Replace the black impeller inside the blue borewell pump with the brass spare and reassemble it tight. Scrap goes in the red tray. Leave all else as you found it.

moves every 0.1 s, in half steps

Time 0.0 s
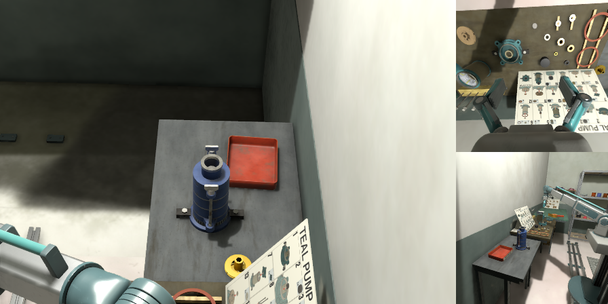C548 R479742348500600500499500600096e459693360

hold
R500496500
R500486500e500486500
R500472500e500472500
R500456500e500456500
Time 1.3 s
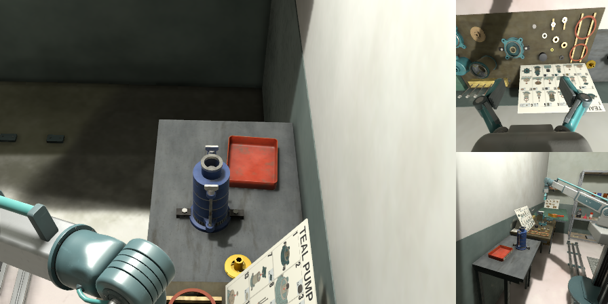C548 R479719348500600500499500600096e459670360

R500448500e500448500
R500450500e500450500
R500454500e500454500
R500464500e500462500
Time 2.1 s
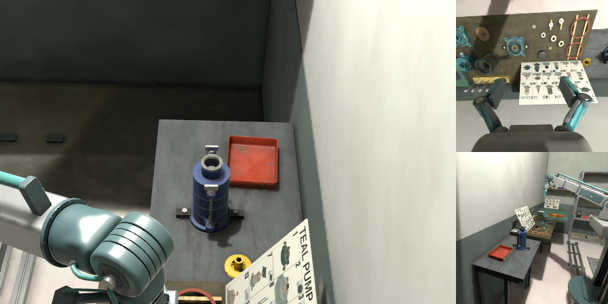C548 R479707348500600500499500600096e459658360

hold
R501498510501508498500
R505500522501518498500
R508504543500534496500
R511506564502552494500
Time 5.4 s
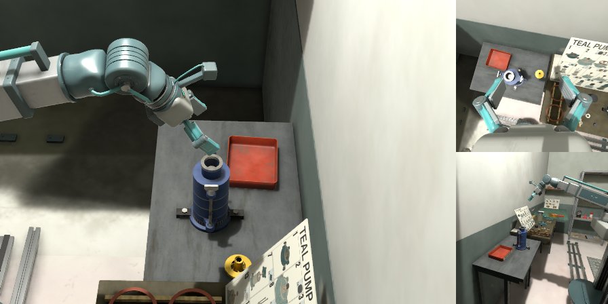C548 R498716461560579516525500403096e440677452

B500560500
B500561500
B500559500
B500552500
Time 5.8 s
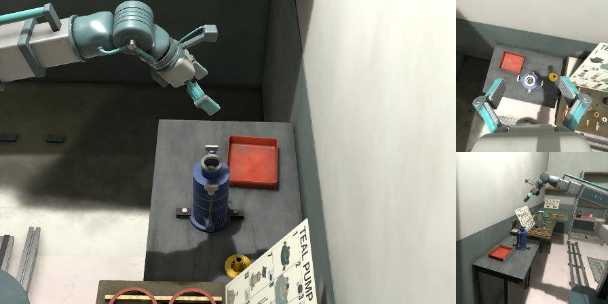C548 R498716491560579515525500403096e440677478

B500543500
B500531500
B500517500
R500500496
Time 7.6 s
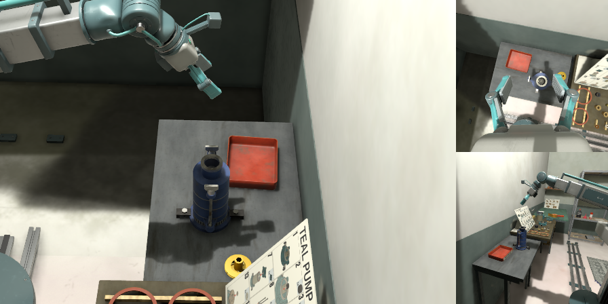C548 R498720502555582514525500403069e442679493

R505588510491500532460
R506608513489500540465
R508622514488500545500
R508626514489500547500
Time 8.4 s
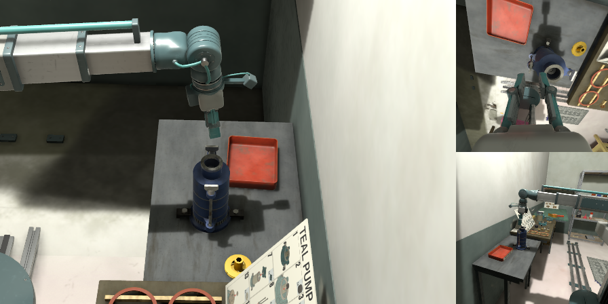C548 R500760507507600502524500403027e470703503

R503564507494500520500
R501544503497500512500
R499524502
hold
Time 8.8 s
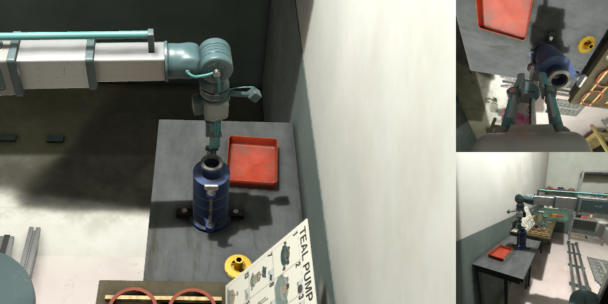C548 R501768507500600500524500403027e476711505

hold
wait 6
R500506500
R501514498
R501524498
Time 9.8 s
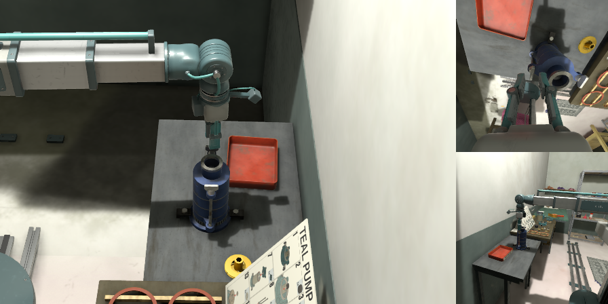C548 R501769507500600500524500403027e476712505

R501532498
R500530500
R500524500
hold
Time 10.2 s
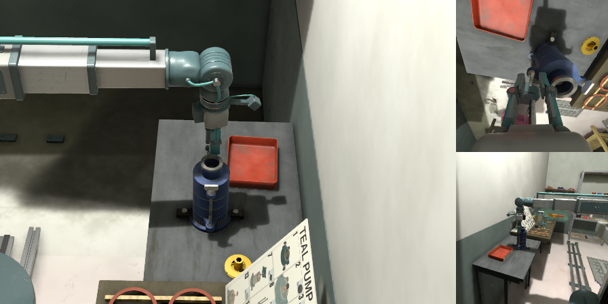C548 R501774507500600500524500403027e476716505

R500506500
hold
R500500500500500500473
hold
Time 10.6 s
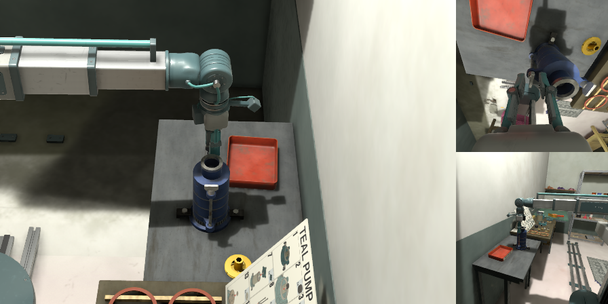C548 R501775507500600500524500403027e476717505

hold
hold
hold
hold
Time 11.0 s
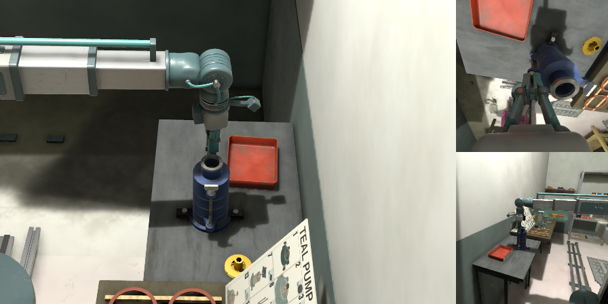C548 R501775507500600500524500403005e476717505

hold
hold
R501500498500486500500
R501500498500458500500
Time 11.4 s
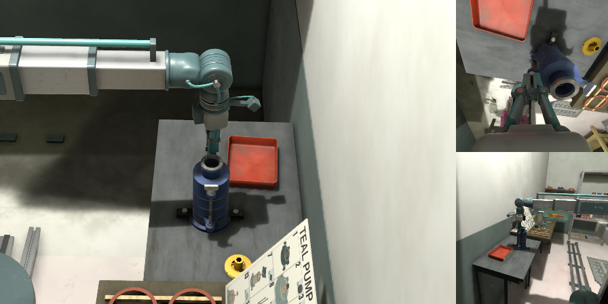C548 R501775507500600500526500403005e476717505

R501500498500426500500
R501500498500398500500
R501500498500382500500
R501500498500374500500
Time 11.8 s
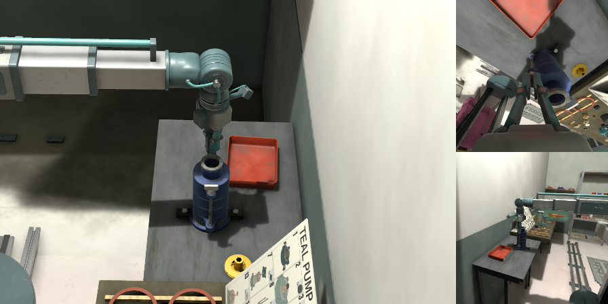C548 R501775508500600500572500430005e476717505

R501500498500372500500
R502500497500370500500
R502500497500370500500
R502498497500372500500
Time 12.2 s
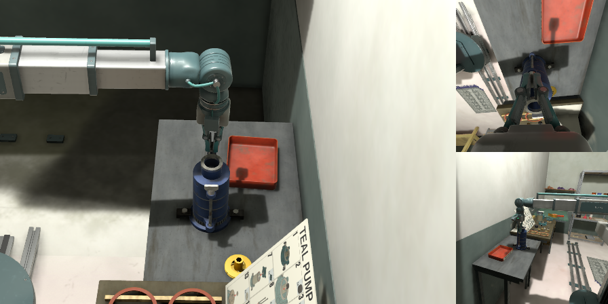C548 R500775508499600500600501501005e476717505

R502498497500372500500
R502498497500372500500
R504498498500370500500
R504498498500370500500
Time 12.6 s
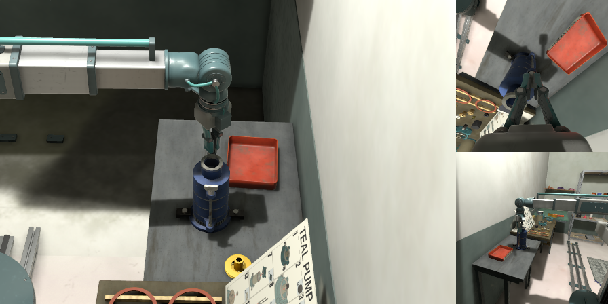C548 R500775508500600499570501571005e476717505

R504498498500372500500
R504498498500372500500
R504498498500372500500
R506498499500370500500
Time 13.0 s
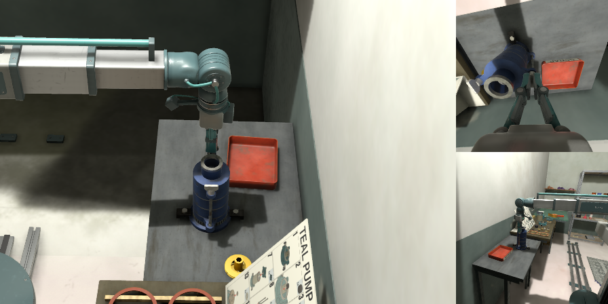C548 R500775507500600500500500600005e475717505

R506498499500370500500
R506498499500372500500
R506498499500372500500
R504498500500372500500
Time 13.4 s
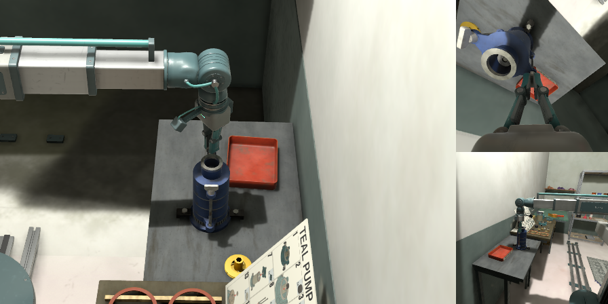C548 R500775507500600500430500571005e475717505

R504498500500370500500
R504498500500370500500
R504498500500372500500
R504498500500372500500
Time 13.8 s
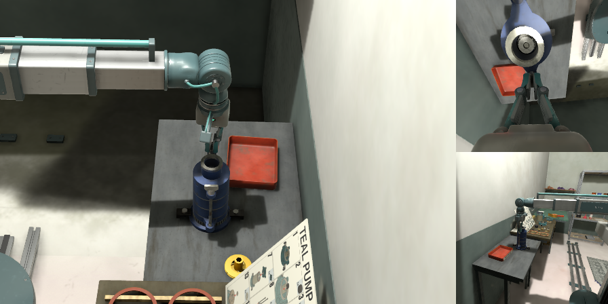C548 R500775507500600500400500501005e476717505

R502498501500372500500
R502498501500370500500
R502498501500370500500
R502498501500372500500
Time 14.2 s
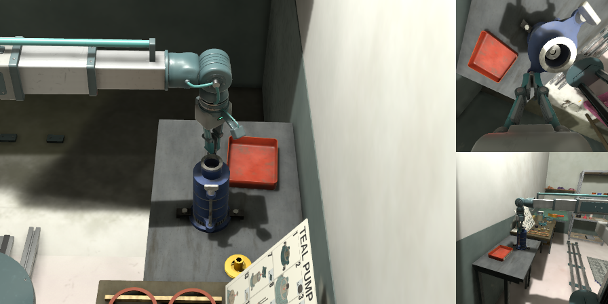C548 R501774507500600500422500437005e476716505

R502498501500382500500
R500498500500396500500
R500498500500422500500
R500498500500456500500
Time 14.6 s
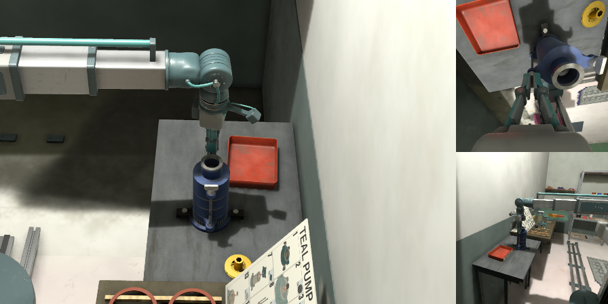C548 R501774507500600500486500401005e476716505

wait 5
R501498498
hold
R499496497
hold
hold
R501496498500500500520
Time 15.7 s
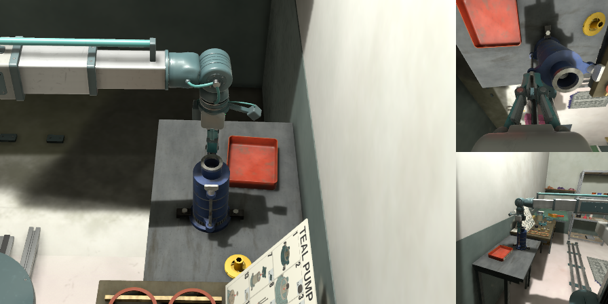C548 R501774507500600500493500400005e476716505

hold
hold
hold
hold
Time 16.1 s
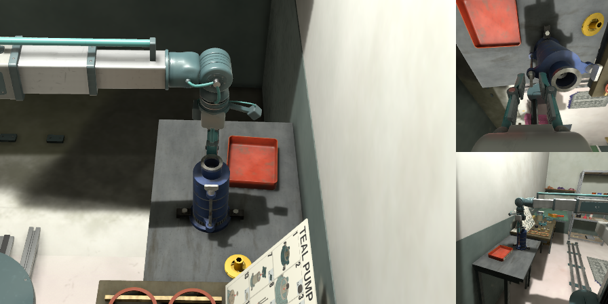C548 R501774507500600500493500400026e476716505

hold
R498496499500504500500
R500488500500512500500
R500478500500524500500
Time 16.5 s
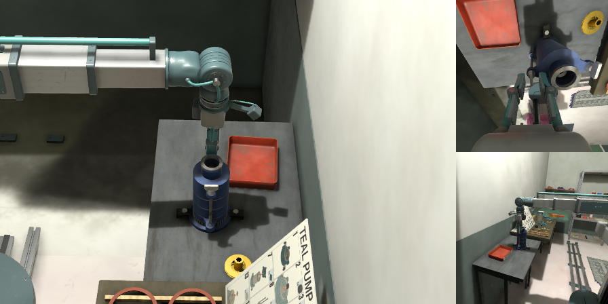C548 R501773507500600500489500401026e476715505

R500474500500534500500
R500478500500558500500
R500488500500588500500
R500496500500612500500
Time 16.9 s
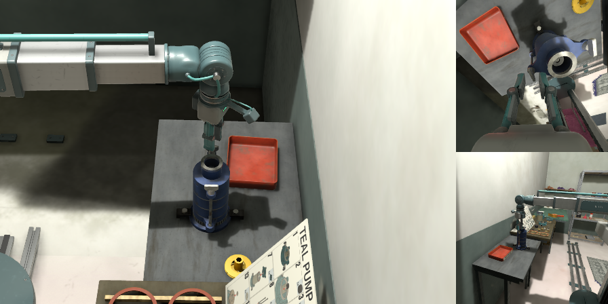C548 R501769507500600500451500413026e476712505

R500500500500624500500
R500500500500628500500
R500500500500630500500
R500500500500630500500
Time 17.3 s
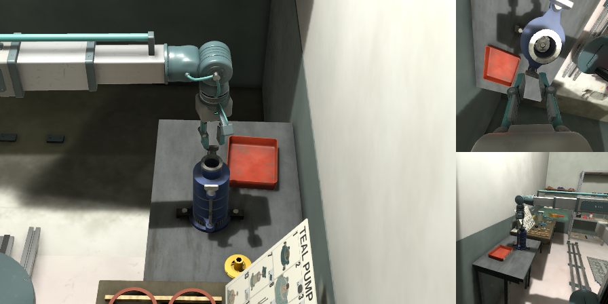C548 R501769507500600500404500473026e476712505

R500500500500628500500
R500500500500628500500
R500500500500628500500
R500500500500630500500
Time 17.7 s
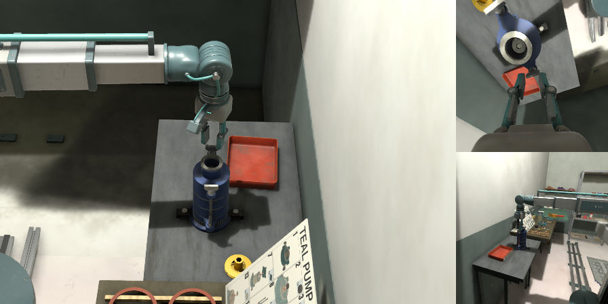C548 R501769507500600500413500549026e476712505

R500500500500630500500
R500500500500630500500
R500500500500628500500
R500500500500628500500
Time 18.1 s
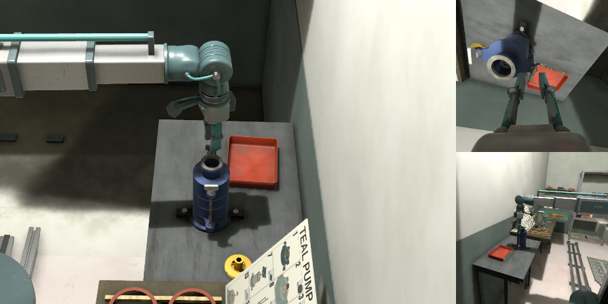C548 R501769507500600500474501596026e476712505

R500498500500628500500
R500498500500630500500
R500500500500630500500
R500500500500630500500
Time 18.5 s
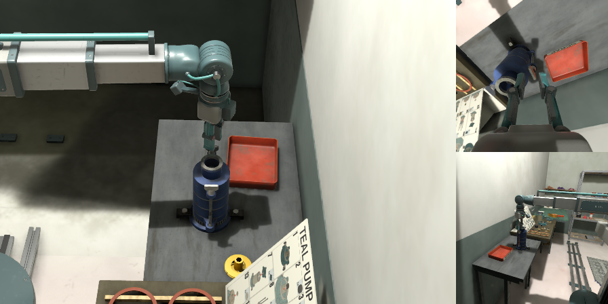C548 R501769507500600499550501587026e476712505

R500500500500628500500
R500500500500628500500
R500500500500628500500
R500500500500630500500
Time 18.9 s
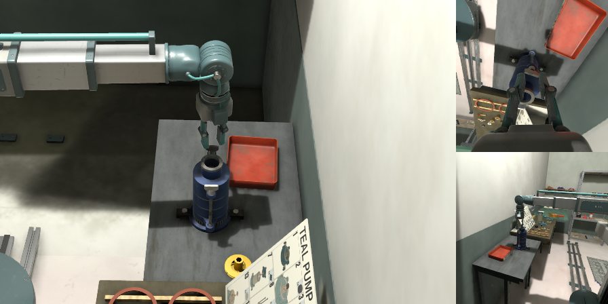C548 R501769507500600499597501526026e476712505

R500500500500630500500
R500500500501630498500
R500500500501628498500
R500500500500628500500
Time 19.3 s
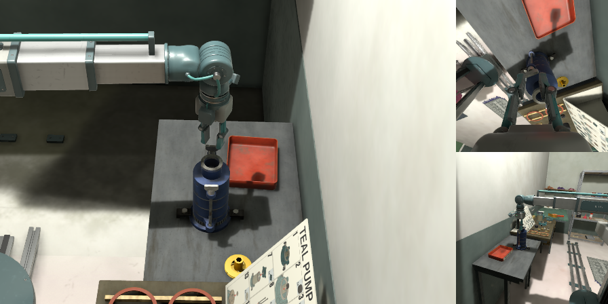C548 R501769507500600500586500449026e476712505

R500500500500630500500
R500506500500614500500
R500514500500588500500
R500522500500560500500
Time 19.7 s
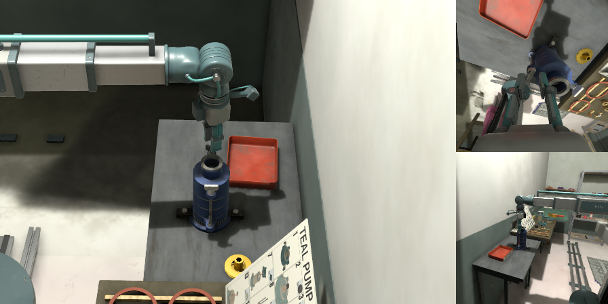C548 R501770507500600500542500409026e476713505

R500526500500540500500
R500522500500524500500
hold
R500504500500504500500
